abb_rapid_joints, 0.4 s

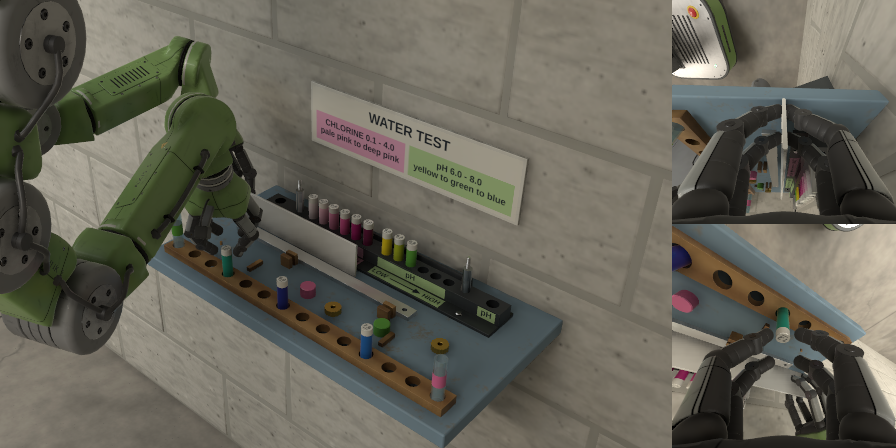R joints -20 -28 47 91 150 110 40, 448 -42 69, 29 20 -94, -57 82 0, 23, tips 19 -19 147, 18 20 147, -18 19 147, -18 -19 146. L joints -2 19 20 58 163 117 -35, 577 87 25, 0 -37 -93, 100 0 0, 0, tips 18 6 146, 18 -8 146, -18 -7 146, -18 6 146. Torso joints 792. Base. Camera -230 -861 770, 63 56 -54, 66 -75 1
T_ROB_R: MoveAbsJ [-19.7,-27.6,47.0,91.0,149.9,109.8,40.3], vmax, fine, tool0;
T_ROB_R: g_MoveTo 22.6;
T_ROB_R: Set_thumb [18.6,-18.9,146.8];
T_ROB_R: Set_index [18.4,19.7,147.1];
T_ROB_R: Set_middle [-18.4,19.1,146.6];
T_ROB_R: Set_ring [-18.4,-19.4,146.4];
T_ROB_L: MoveAbsJ [-2.0,18.6,20.1,57.9,162.9,116.8,-34.7], vmax, fine, tool0;
T_ROB_L: g_MoveTo 0.0;
T_ROB_L: Set_thumb [18.4,6.1,146.2];
T_ROB_L: Set_index [18.4,-7.6,145.8];
T_ROB_L: Set_middle [-18.4,-7.3,145.7];
T_ROB_L: Set_ring [-18.4,6.5,146.1];
Set_torso [792.4];
Set_base [0.0,0.0,0.0];

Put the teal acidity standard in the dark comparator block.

T_ROB_R: MoveAbsJ [-19.4,-27.7,46.7,91.1,150.4,109.3,40.2], vmax, fine, tool0;
T_ROB_R: g_MoveTo 11.7;
T_ROB_R: Set_thumb [18.7,-12.9,146.8];
T_ROB_R: Set_index [18.4,13.7,147.1];
T_ROB_R: Set_middle [-18.4,14.1,146.6];
T_ROB_R: Set_ring [-18.4,-15.4,146.4];
T_ROB_L: MoveAbsJ [-1.9,18.5,20.1,58.0,163.0,116.8,-34.7], vmax, fine, tool0;
T_ROB_L: Set_thumb [18.4,-12.7,136.3];
T_ROB_L: Set_index [18.4,18.6,130.7];
T_ROB_L: Set_middle [-18.4,19.5,128.9];
T_ROB_L: Set_ring [-18.4,-21.4,128.2];
Set_base [0.0,0.1,0.0];
